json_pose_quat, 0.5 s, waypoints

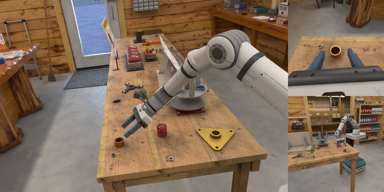R 477 -599 70, 81 -5 -58, -6 -100 0, 62. Base. Camera 585 226 638, -22 -87 -45, -95 29 -9
{"arm": {"position": [0.477, -0.599, 0.070], "rotation": [0.016, 0.888, -0.028, 0.459], "gripper": 0.062}, "base": [0.000, 0.000, 0.000]}

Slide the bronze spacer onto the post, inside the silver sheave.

{"arm": {"position": [0.509, -0.598, 0.023], "rotation": [0.016, 0.887, -0.025, 0.460]}, "base": [0.000, 0.000, 0.001]}
